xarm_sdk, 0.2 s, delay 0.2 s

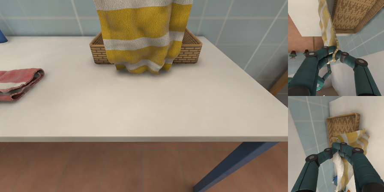R 572 -102 406, 68 -1 -73, -73 -1 -68, 0, tips 0 -4 142, 12 -2 141, -12 9 146. L 566 112 406, 34 -65 -68, 94 24 24, 0, tips 0 7 142, 12 -6 145, -12 -8 145. Base. Head 0 42. Camera 192 0 247, 74 0 -67, 0 -100 0
right.set_servo_cartesian([572.2, -101.5, 405.9, -136.9, -0.8, -90.0])
right.set_gripper_position(0)
right.move_thumb(0.0, -4.1, 142.1)
right.move_index(11.5, -2.3, 141.0)
right.move_middle(-11.5, 8.9, 145.7)
left.set_servo_cartesian([566.1, 111.6, 405.6, 160.3, 44.1, 90.3])
left.set_gripper_position(0)
left.move_thumb(0.0, 6.5, 142.3)
left.move_index(11.5, -6.4, 144.6)
left.move_middle(-11.5, -8.4, 144.9)
base.move(0.0, 0.0, 0.0)
head.move(0.0, 42.1)

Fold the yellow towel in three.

right.set_servo_cartesian([542.5, -101.5, 378.4, -142.0, -0.3, -90.0])
right.move_thumb(0.0, 13.7, 131.2)
right.move_index(11.5, -9.0, 137.6)
right.move_middle(-11.5, -10.0, 137.1)
left.set_servo_cartesian([535.7, 112.1, 377.4, 163.1, 43.6, 90.5])
left.move_thumb(0.0, -11.5, 132.0)
left.move_index(11.5, 8.2, 137.6)
left.move_middle(-11.5, 7.0, 137.1)
base.move(0.2, -0.2, 0.0)
